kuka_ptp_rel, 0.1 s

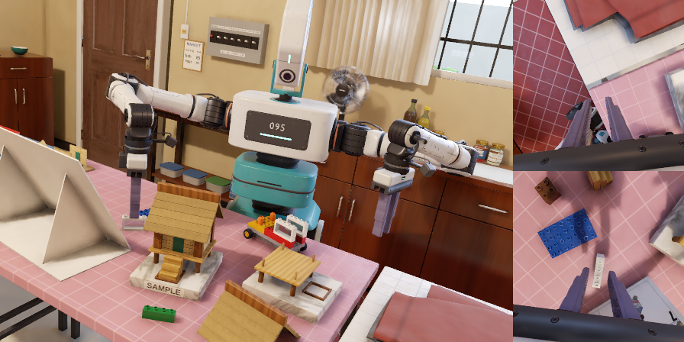R joints 110 53 -108 98 -78 87 -75, 477 -294 859, 0 0 -100, 89 46 0, 36. L joints 95 76 -76 119 101 -106 -76, 359 350 908, 0 0 -100, 86 -51 0, 27. Torso joints 242. Base. Camera 1474 228 1371, -93 -19 -31, -24 96 13

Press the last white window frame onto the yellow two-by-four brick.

R: PTP_REL {A1 -0.48, A2 0.11, A3 -0.22, A4 0.21, A5 -0.38, A6 -0.58, A7 0.08}
